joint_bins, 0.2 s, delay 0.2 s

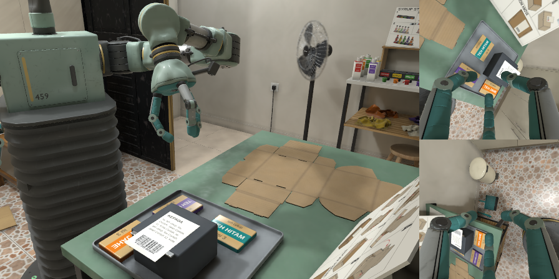R joints 84 35 -57 107 119 -139 -67, 574 -195 213, 47 1 -88, -88 1 -47, 50, tips 0 -33 146, 28 17 147, -28 16 147. L joints 97 40 -75 107 113 -117 -77, 575 185 214, 47 1 -88, 88 0 47, 50, tips 0 33 146, 28 -17 146, -28 -17 146. Torso joints 294. Base. Camera 1148 -83 454, -80 46 -38, 49 87 1

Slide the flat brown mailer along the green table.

128 129 129 129 128 128 128 90 128 128 128 128 128 128 128 128 128 129 127 127 128 128 127 129 89 128 128 128 128 128 128 128 128 128 128 126 167 140
